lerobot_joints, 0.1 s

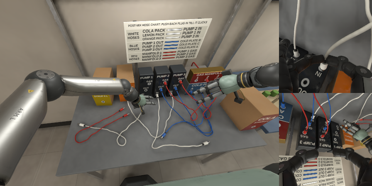R joints 121 100 -110 123 -61 8 -7, 491 -391 328, 54 38 -75, -58 82 0, 26, tips 0 -22 129, 23 102 129, 0 21 131, -23 102 129. L joints 86 6 -117 79 -36 -10 80, 598 -100 80, 29 -36 -89, -8 91 -40, 2, tips 0 10 130, 23 -78 145, 0 -9 132, -23 -77 145. Torso joints 813. Base. Camera 133 -13 738, 66 -8 -75, -13 -99 0
{"right_j1.pos": 121.5, "right_j2.pos": 99.8, "right_j3.pos": -110.0, "right_j4.pos": 123.3, "right_j5.pos": -60.7, "right_j6.pos": 8.4, "right_j7.pos": -7.1, "right_grip.pos": 20, "right_thumb_x.pos": 0.0, "right_thumb_y.pos": -22.4, "right_thumb_z.pos": 128.6, "right_index_x.pos": 23.0, "right_index_y.pos": 102.3, "right_index_z.pos": 129.4, "right_middle_x.pos": 0.0, "right_middle_y.pos": 20.9, "right_middle_z.pos": 130.5, "right_ring_x.pos": -23.0, "right_ring_y.pos": 102.5, "right_ring_z.pos": 129.3, "left_j1.pos": 86.0, "left_j2.pos": 6.5, "left_j3.pos": -117.3, "left_j4.pos": 79.3, "left_j5.pos": -36.3, "left_j6.pos": -9.5, "left_j7.pos": 80.0, "left_grip.pos": 2, "left_thumb_x.pos": 0.0, "left_thumb_y.pos": 10.4, "left_thumb_z.pos": 129.7, "left_index_x.pos": 23.0, "left_index_y.pos": -77.9, "left_index_z.pos": 145.1, "left_middle_x.pos": 0.0, "left_middle_y.pos": -9.3, "left_middle_z.pos": 132.3, "left_ring_x.pos": -23.0, "left_ring_y.pos": -77.3, "left_ring_z.pos": 145.4, "t1.pos": 813.3, "forward.pos": 0.0, "left.pos": 0.0, "turn_left.pos": 0.0}

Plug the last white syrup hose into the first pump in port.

{"right_j1.pos": 121.4, "right_j2.pos": 99.9, "right_j3.pos": -110.0, "right_j4.pos": 123.3, "right_j5.pos": -60.7, "right_j6.pos": 8.4, "right_j7.pos": -7.1, "right_grip.pos": 21, "right_thumb_x.pos": 0.0, "right_thumb_y.pos": -23.0, "right_thumb_z.pos": 128.9, "right_index_x.pos": 23.0, "right_index_y.pos": 102.0, "right_index_z.pos": 129.4, "right_middle_x.pos": 0.0, "right_middle_y.pos": 21.4, "right_middle_z.pos": 130.8, "right_ring_x.pos": -23.0, "right_ring_y.pos": 102.9, "right_ring_z.pos": 129.2, "left_j1.pos": 82.4, "left_j2.pos": 3.2, "left_j3.pos": -118.5, "left_j4.pos": 68.7, "left_j5.pos": -32.7, "left_j6.pos": -3.7, "left_j7.pos": 73.6, "left_grip.pos": 0, "left_thumb_x.pos": 0.0, "left_thumb_y.pos": -11.4, "left_thumb_z.pos": 111.6, "left_index_x.pos": 23.0, "left_index_y.pos": -77.1, "left_index_z.pos": 145.0, "left_middle_x.pos": 0.0, "left_middle_y.pos": 23.8, "left_middle_z.pos": 101.3, "left_ring_x.pos": -23.0, "left_ring_y.pos": -77.3, "left_ring_z.pos": 145.6, "t1.pos": 813.3, "forward.pos": -0.1, "left.pos": 0.0, "turn_left.pos": 0.0}
